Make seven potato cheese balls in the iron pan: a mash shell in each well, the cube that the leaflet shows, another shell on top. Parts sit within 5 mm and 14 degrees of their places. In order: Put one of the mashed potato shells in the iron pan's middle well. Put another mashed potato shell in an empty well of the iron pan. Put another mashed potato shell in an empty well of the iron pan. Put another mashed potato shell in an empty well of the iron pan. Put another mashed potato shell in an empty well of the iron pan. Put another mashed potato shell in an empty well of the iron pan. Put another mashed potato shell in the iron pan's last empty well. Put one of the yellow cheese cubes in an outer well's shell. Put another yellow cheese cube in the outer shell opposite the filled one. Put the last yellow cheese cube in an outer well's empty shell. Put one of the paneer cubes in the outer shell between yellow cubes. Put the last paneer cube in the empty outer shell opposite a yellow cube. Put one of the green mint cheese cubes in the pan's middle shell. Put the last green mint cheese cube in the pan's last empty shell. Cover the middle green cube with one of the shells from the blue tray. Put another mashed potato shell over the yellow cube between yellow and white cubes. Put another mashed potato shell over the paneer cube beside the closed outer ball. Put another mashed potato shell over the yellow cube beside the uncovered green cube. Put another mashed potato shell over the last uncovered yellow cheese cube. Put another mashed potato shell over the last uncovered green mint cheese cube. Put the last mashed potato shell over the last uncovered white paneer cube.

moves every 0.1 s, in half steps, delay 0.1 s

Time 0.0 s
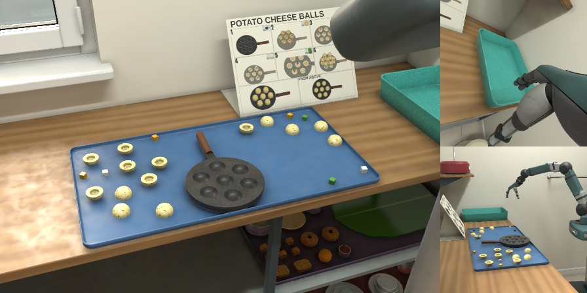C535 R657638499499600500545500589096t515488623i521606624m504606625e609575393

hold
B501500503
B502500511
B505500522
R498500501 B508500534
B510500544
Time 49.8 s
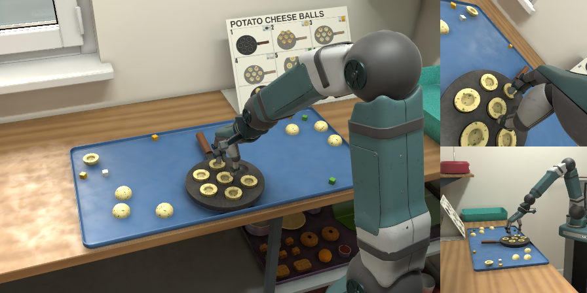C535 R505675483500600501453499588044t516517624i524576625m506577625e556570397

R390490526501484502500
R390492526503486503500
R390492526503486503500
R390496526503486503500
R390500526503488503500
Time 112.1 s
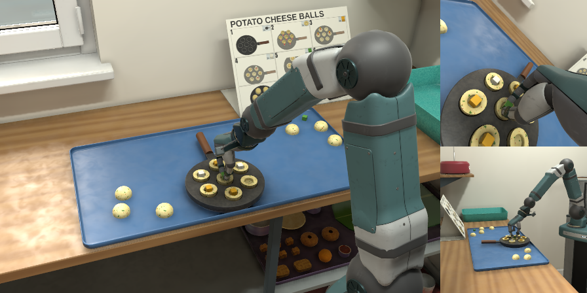C535 R506680482496600498459500591003t515533624i516558625m507545564e555570399

hold
Rt501503499i500497499
Rt499500500i500499500
Rt500498500i500502500
Rt500496500i500504500
Rt500493500i499509500m500500502
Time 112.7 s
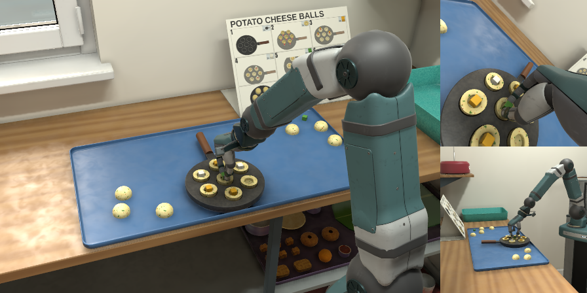C535 R506680482496600498459500591006t515531624i516559625m507545564e555570399

Ri499509500m500499505
Rt500497500m500500504
Ri500502500m499501504
R503490503m499501503
R505472509500502500500
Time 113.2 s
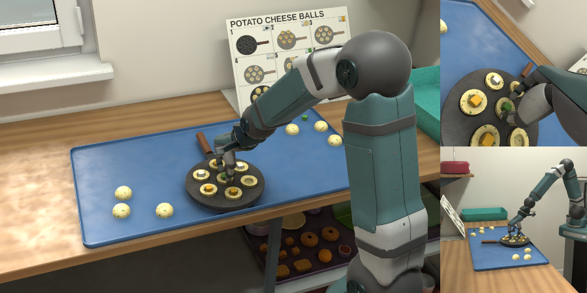C535 R506680482496600498459500591017t515525624i515568625m507545569e555570399

R520464527500508500500m500500502
R543474552498516501500m500500502
R560486572498522501500
R567490582500524503500
R571488586501524502500m500499501
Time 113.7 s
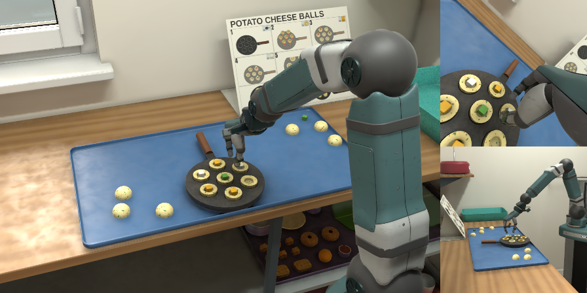C535 R514674492495600498469500595017t515525624i515568625m506545572e557571400

R573490585501522502500
R574490587501522502500m500499501
R574492587500522503500m500500501
R574494587500520503500
R574498587501520502500
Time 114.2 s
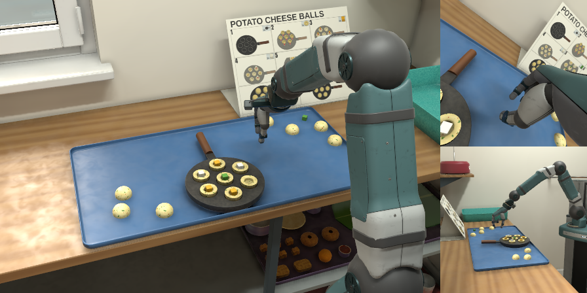C535 R531671514492600499489500599016t515525624i515568625m506543574e559575412

R574502587501518502500
R573504585501518502500
R573508585503518503500
R573510585503516503500
R572512584501516502500
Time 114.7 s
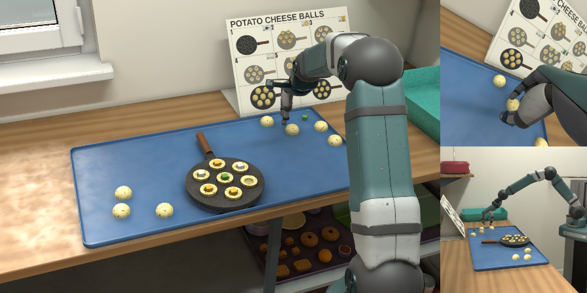C535 R550672537490599500506501600016t515525624i515568625m506544574e564584427

R572512584501516502500
R569512583503514503500
R566512580504514502500
R553520565503510500500
R535532539501506502500
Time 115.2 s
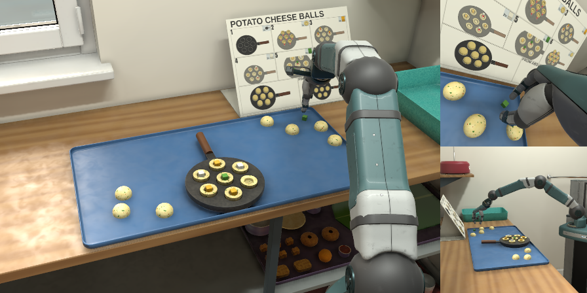C535 R568675559487599502519501598016t515525624i515568625m506544574e570601443

R515532519
R506518508
hold
hold
hold
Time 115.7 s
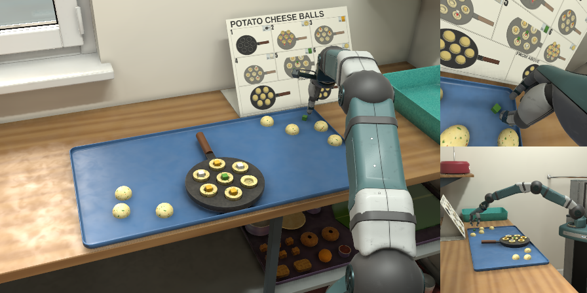C535 R572680564487599503522500597016t515525624i515568625m506544574e572608448

hold
R493510501
R486522501500498500500
R486530501
R490530500500498500500
R494526502
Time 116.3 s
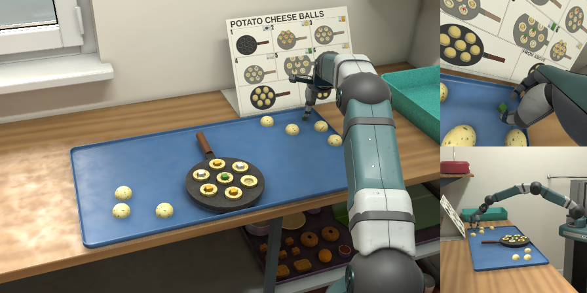C535 R570685564487599502521500598016t515525624i515568625m506544574e571610449

R497520500
R500510500
hold
hold
hold
Rt500505500i500495500
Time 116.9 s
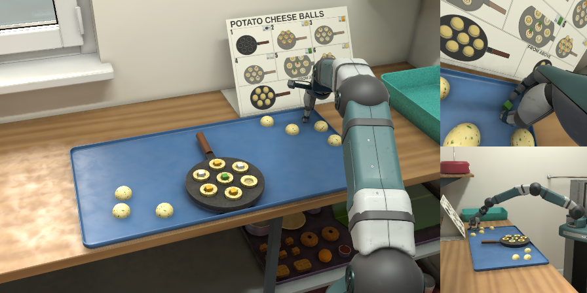C535 R570688565487599502521500598016t515525624i515568625m506544574e571611450

hold
Ri500495500
Rt500504500i500495500
Rt500504500i500495500
Rt500504500i500495500
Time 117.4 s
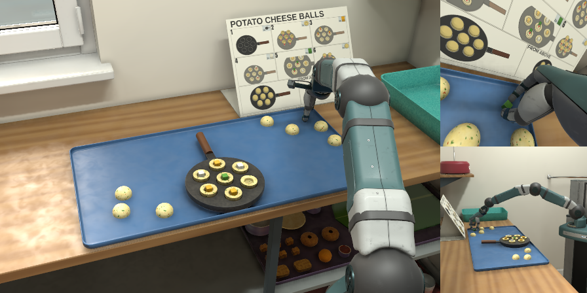C535 R570688565487599502521500598007t515531624i516562626m506544574e571611450

Rt500504500i501495500
Rt500502499i500497499
Rt501505498i501494498m500500498
Rt501506498m500500497
R500492500t501507498i501494498m500500497
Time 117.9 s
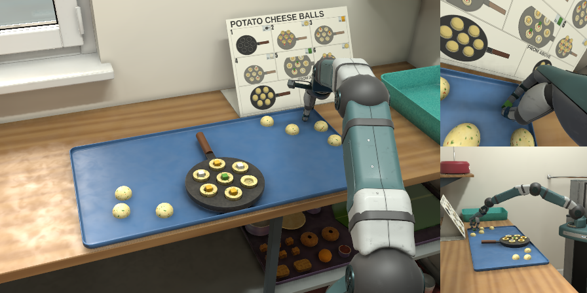C535 R570688565487599503521500598003t515533624i516558625m506544573e571611450

R500476500m500500497
R500462500m500500497
R499458498i501494498m500500497
R499468498
R500484500m500500497
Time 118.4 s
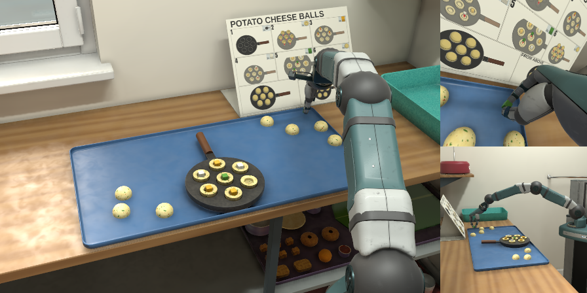C535 R570681565487599503521500598003t515533624i516558625m506544568e571609448

hold
hold
Rm500500498
R497488497
R494470489500498500500
R482464468500494497500
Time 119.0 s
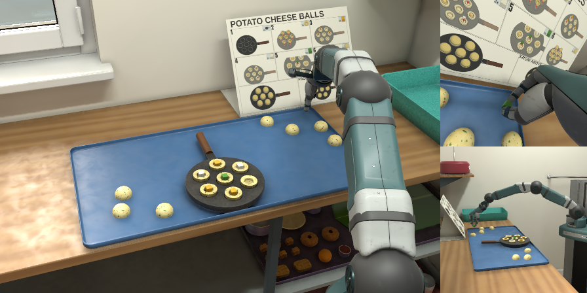C535 R570679564487599502521500598003t515533624i516558625m506544565e571608448

R466474440500490497500
R454484419499488496500
R448486408499486496500
R445488405499484496500
R444488404498482494500
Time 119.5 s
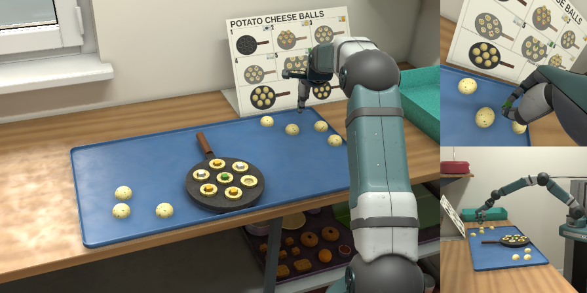C535 R561673549490599502512499599003t515533624i516558625m506544565e567591435

R443490402498482494500
R442492405498482494500
R442496405499482496500
R441500403499480496500
R441504403498480494500
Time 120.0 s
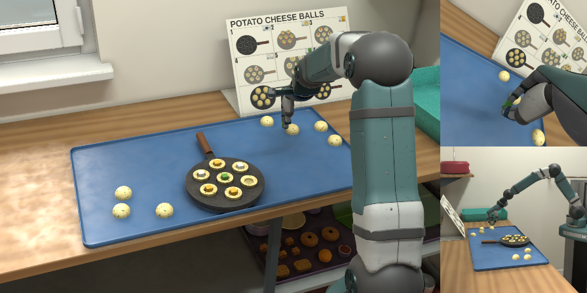C535 R547670523495600501496498600003t515533624i516558625m506544565e563577416

R441508403498478494500
R441510403499478496500
R441510403499476496500
R439510405499476496500
R441510406499474496500
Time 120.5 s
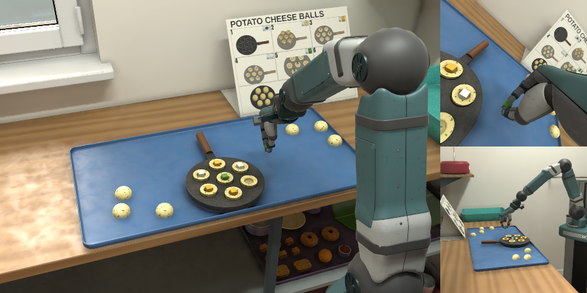C535 R533672498499600501476499597003t515533624i516558625m506544565e561570400

R447516417499476496500
R458524436497482497500
R471528462499490498500
R486524483
R493518495
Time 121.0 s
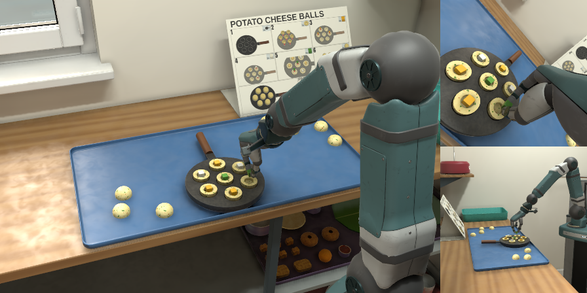C535 R522677480502600502459500591003t515533624i516558625m506544565e561568391

R497512500498500501500
R497508500
hold
hold
hold
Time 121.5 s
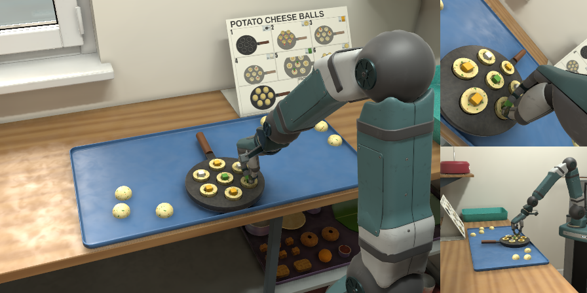C535 R521680479502600501459500591003t515533624i516558625m506544565e560568393

Rt501503499i500497499
Rt500501500i500500501
Rt500498500i500502500
Rt500496500i500504500
Rt500492500i499509499m500500502
Rt500491500i499510499m500501504
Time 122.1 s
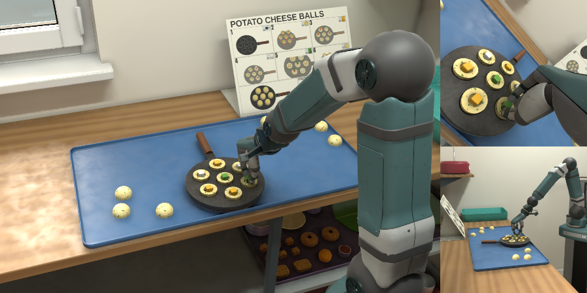C535 R521680479502600501459500591006t515531624i516560626m506544565e560568393

Ri499507500m500500504
Rt500499500i500502500m500500504
R500490500t500502500
R500472500m500500502
R500458500m500500502
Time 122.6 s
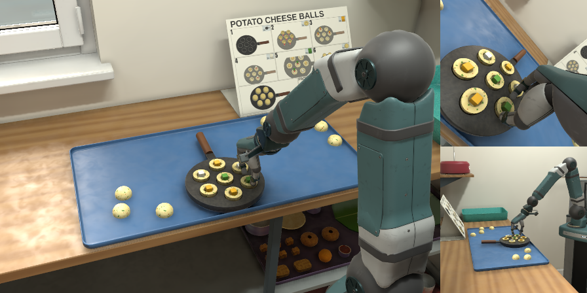C535 R521680479502600501459500591018t515524624i515569625m506544570e560568393

R500456500m500500502
R501466502m500500502
R501482502m500500502
hold
R500500500
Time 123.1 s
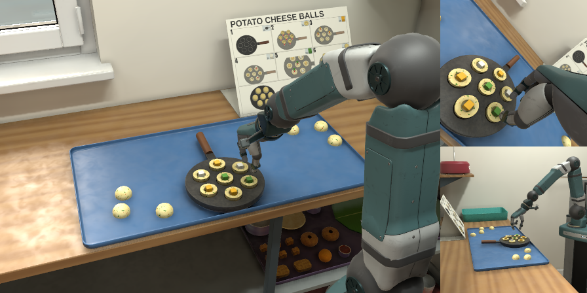C535 R521671479502600501459500591017t515525624i515569625m506544573e562567387

Rm500500501
Rt500499501i500501501m500499502
Rt500491502i500510503m499500512
Rt500478502i502520502m498514535
Rt500469499i505529498m497543546
Rt500472497i508525497m499557536
Rm502542515
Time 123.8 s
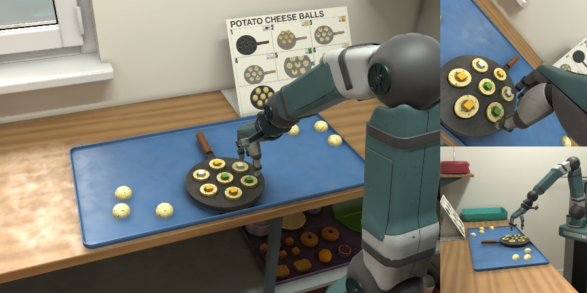C535 R521671479502600501459500591055t515504626i517590627m504558611e562567387

Ri504506498m503523501
Rm502511499
Ri500501500
Ri500501500m500503500
hold
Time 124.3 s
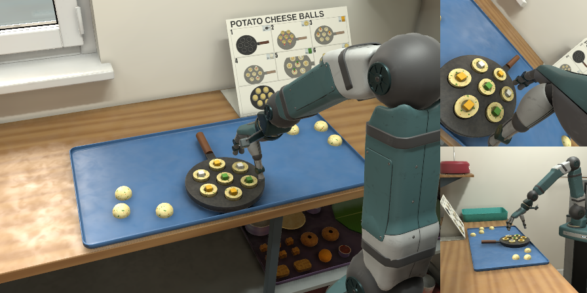C535 R521671479502600501459500591096t515488623i524606624m506606625e562567387

R496500498500498500500t500512501i500490501m500493500
R475500489500494500500t500517502i500488501m500488500
R451498481500488500500t500515501i500489500m500488500
R425498471500482500500t500512500i500490500m500488500
R407500463498478501500t500511500i500490500m500488500
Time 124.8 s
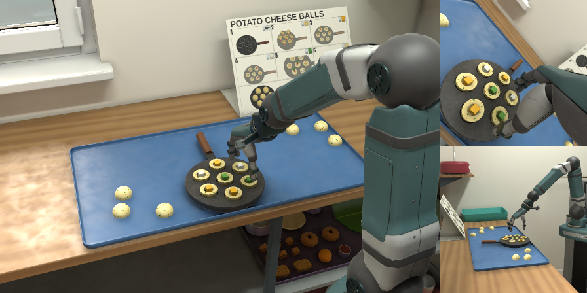C535 R516671477502600501455500589077t515503625i524593626m506595625e562567387

R395504457498476501500t500505500i500489500m500488500
R392508457500476503500t500504500i500497500m500495500
R391514455500476503500t500503500i500496500m500495500
R389520454498476501500t501507499i500497499m500497499
R392522454498478501500t500502500i500498500m500498500
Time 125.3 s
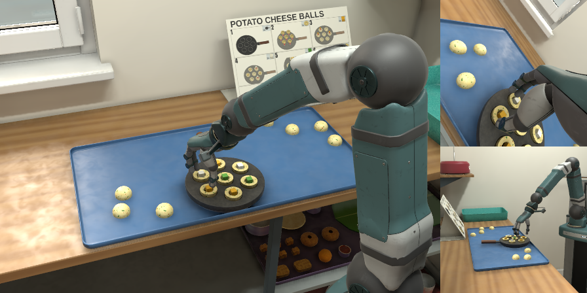C535 R491672467501600501437500578054t515513625i524582626m506582625e555568390

R402524459500482503500t500508499i500495499m500495499
R435534471500488503500t500498500i500501500m500500501
R466544484i500501500m500501500
R486530493
hold
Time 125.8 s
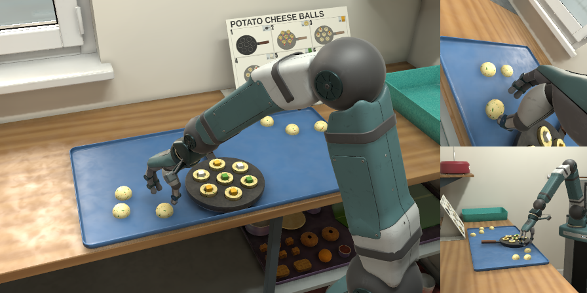C535 R472680460500600500427500568048t515516624i524579625m506579625e545572396

hold
hold
hold
R500504500
R500520500
R500536500
